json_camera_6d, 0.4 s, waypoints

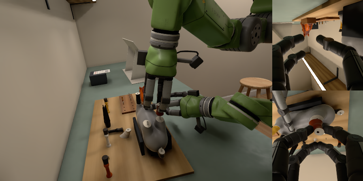R 45 34 414, -9 87 48, -3 48 -88, 14, tips 18 -14 146, 18 16 145, -18 5 146, -18 -6 145. L 111 45 589, -61 -2 80, -77 26 -58, 21, tips 18 4 145, 18 -33 147, -18 -33 146, -18 107 125. Base. Camera 359, -12 -92 -38
{"right": {"position": [0.045, 0.034, 0.414], "rotation": [0.995, 0.095, 0.015, -0.033, 0.477, -0.878], "gripper": 0.014, "thumb": [0.018, -0.014, 0.146], "index": [0.018, 0.016, 0.145], "middle": [-0.018, 0.005, 0.146], "ring": [-0.018, -0.006, 0.145]}, "left": {"position": [0.111, 0.045, 0.589], "rotation": [0.198, 0.965, 0.171, -0.771, 0.261, -0.581], "gripper": 0.021, "thumb": [0.018, 0.004, 0.145], "index": [0.018, -0.033, 0.147], "middle": [-0.018, -0.033, 0.146], "ring": [-0.018, 0.107, 0.125]}, "base": [0.000, 0.000, 0.000]}

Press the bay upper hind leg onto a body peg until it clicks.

{"right": {"position": [0.045, 0.040, 0.416], "rotation": [0.996, 0.093, 0.012, -0.034, 0.478, -0.877], "gripper": 0.000, "thumb": [0.018, 0.002, 0.139], "index": [0.018, -0.005, 0.136], "middle": [-0.018, -0.017, 0.133], "ring": [-0.018, 0.015, 0.134]}, "left": {"position": [0.114, 0.057, 0.593], "rotation": [0.257, 0.943, 0.212, -0.761, 0.333, -0.557], "gripper": 0.022, "thumb": [0.018, 0.005, 0.145], "index": [0.018, -0.033, 0.147], "middle": [-0.018, -0.033, 0.147], "ring": [-0.018, 0.106, 0.125]}, "base": [0.000, 0.000, 0.000]}
